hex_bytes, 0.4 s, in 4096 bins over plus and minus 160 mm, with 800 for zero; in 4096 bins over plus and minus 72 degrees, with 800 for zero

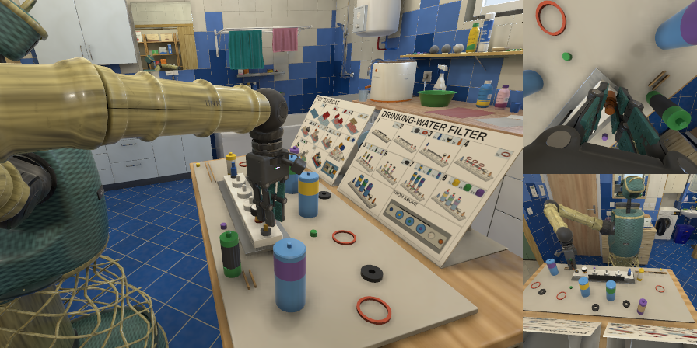R 4 325 570, 0 100 0, -75 0 -66, 17. Base. Camera 431, -2 37 93, 100 5 0

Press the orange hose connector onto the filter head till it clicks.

7247FB867800800800EA7800800800
